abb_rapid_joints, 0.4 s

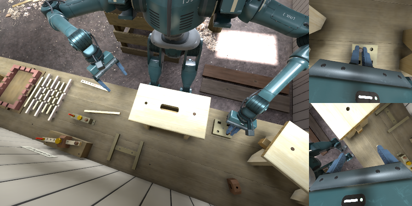R joints 73 73 -65 131 -86 75 -4, 377 -204 271, 21 37 -91, 88 -48 0, 97. L joints 68 75 -96 105 -114 43 26, 467 371 76, 41 -10 -91, -24 -97 0, 10. Torso joints 435. Base. Camera 637 88 826, -31 -16 -94, -22 97 -9
T_ROB_R: MoveAbsJ [73.3,72.6,-64.9,130.9,-86.2,75.0,-3.7], vmax, fine, tool0;
T_ROB_R: g_MoveTo 96.5;
T_ROB_L: MoveAbsJ [68.4,74.9,-95.6,104.6,-114.5,42.9,25.6], vmax, fine, tool0;
T_ROB_L: g_MoveTo 10.3;
Set_torso [434.5];
Set_base [0.0,0.0,0.0];

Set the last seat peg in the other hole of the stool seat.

T_ROB_L: MoveAbsJ [75.7,76.4,-88.9,115.2,-110.6,57.5,29.0], vmax, fine, tool0;
T_ROB_L: g_MoveTo 0.0;
Set_base [-0.1,0.0,0.0];
